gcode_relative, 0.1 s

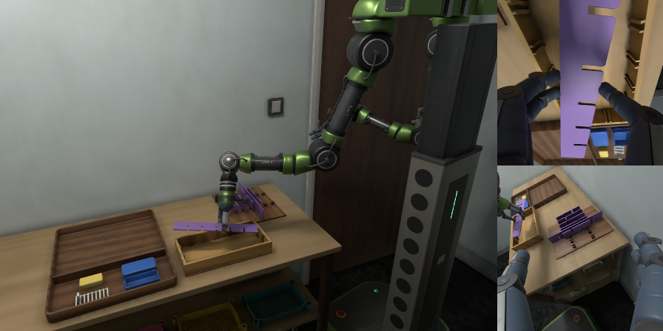R 433 84 1080, 38 79 -48, 83 -52 -19, 126, tips 0 -75 146, 12 74 147, -12 74 147. L 303 673 886, 11 12 -99, -87 49 -4, 45, tips 0 31 145, 12 -31 147, -12 -31 147. Base. Camera -676 1205 1592, 77 -51 -39, -56 -83 -2

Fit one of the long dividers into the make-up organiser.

T2 G91 G1 X-1.5 Y0.7 Z-0.5 A0.0 B0.0 C0.0 S30.1
